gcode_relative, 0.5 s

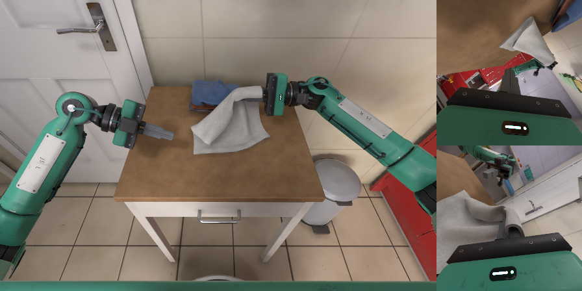R 626 -63 925, 0 100 -4, 34 3 94, 3. L 506 129 889, 0 -91 -43, 67 -32 67, 0. Base. Head 0 50. Camera 132 0 1297, 64 0 -77, 0 -100 0

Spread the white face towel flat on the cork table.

T1 G91 G1 X0.0 Y0.0 Z0.0 A0.0 B0.0 C0.0 S3.6
T2 G91 G1 X1.3 Y-6.1 Z2.2 A3.7 B14.9 C7.9 S4.6
